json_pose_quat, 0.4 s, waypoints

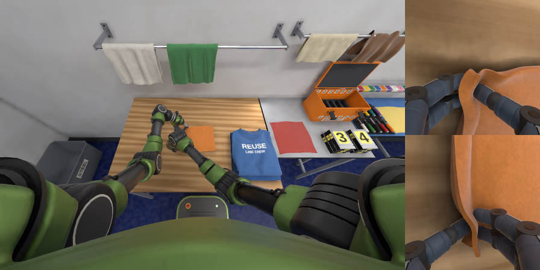R 473 139 840, 18 -25 -95, 3 -97 26, 1, tips 0 -9 142, 12 9 144, -12 9 144. L 624 144 839, 0 -19 -98, 3 -98 19, 1, tips 0 9 142, 12 -9 144, -12 -9 144. Base. Head 0 60. Camera 101 2 1681, 50 0 -87, 0 -100 0
{"right": {"position": [0.473, 0.139, 0.840], "rotation": [0.130, 0.988, 0.026, 0.085], "gripper": 0.001, "thumb": [0.000, -0.009, 0.142], "index": [0.012, 0.009, 0.144], "middle": [-0.012, 0.009, 0.144]}, "left": {"position": [0.624, 0.144, 0.839], "rotation": [0.098, 0.995, 0.017, 0.001], "gripper": 0.001, "thumb": [0.000, 0.009, 0.142], "index": [0.012, -0.009, 0.144], "middle": [-0.012, -0.009, 0.144]}, "base": [0.000, 0.000, 0.000], "head": [-0.002, 1.049]}

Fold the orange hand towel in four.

{"right": {"position": [0.473, 0.140, 0.839], "gripper": 0.000, "thumb": [0.000, 0.017, 0.126], "index": [0.012, -0.013, 0.134], "middle": [-0.012, -0.012, 0.133]}, "left": {"position": [0.625, 0.143, 0.839], "gripper": 0.000, "thumb": [0.000, -0.016, 0.126], "index": [0.012, 0.010, 0.135], "middle": [-0.012, 0.011, 0.134]}}
